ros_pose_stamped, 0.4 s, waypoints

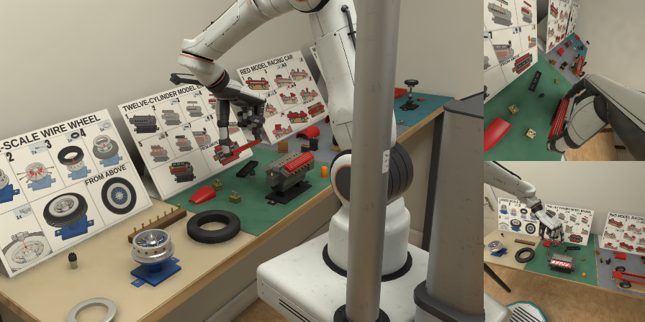R 570 -87 165, -15 -2 -99, 23 -97 -2, 79, tips 22 -1 177, 21 134 179, 9 64 89, -14 61 80, -32 60 72. Base. Camera -468 675 641, 75 -54 -38, -60 -80 -5
pose: {position: {x: 0.5704, y: -0.0867, z: 0.1653}, orientation: {x: 0.990, y: 0.115, z: -0.078, w: 0.001}}
gripper: {position: 0.0787}
thumb: {thumb_x: 0.0216, thumb_y: -0.0006, thumb_z: 0.1774}
index: {index_x: 0.0214, index_y: 0.1345, index_z: 0.1791}
middle: {middle_x: 0.0090, middle_y: 0.0645, middle_z: 0.0889}
ring: {ring_x: -0.0143, ring_y: 0.0612, ring_z: 0.0798}
little: {little_x: -0.0315, little_y: 0.0598, little_z: 0.0724}
base: {forward: 0.0000, left: 0.0000, turn_left: 0.000}

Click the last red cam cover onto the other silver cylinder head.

pose: {position: {x: 0.5543, y: -0.1764, z: 0.1447}, orientation: {x: 0.985, y: 0.117, z: -0.123, w: 0.013}}
gripper: {position: 0.0628}
thumb: {thumb_x: 0.0225, thumb_y: 0.0229, thumb_z: 0.1785}
index: {index_x: 0.0226, index_y: 0.1104, index_z: 0.1811}
middle: {middle_x: 0.0090, middle_y: 0.0645, middle_z: 0.0888}
ring: {ring_x: -0.0146, ring_y: 0.0608, ring_z: 0.0798}
little: {little_x: -0.0303, little_y: 0.0584, little_z: 0.0728}
base: {forward: -0.0001, left: 0.0006, turn_left: 0.000}
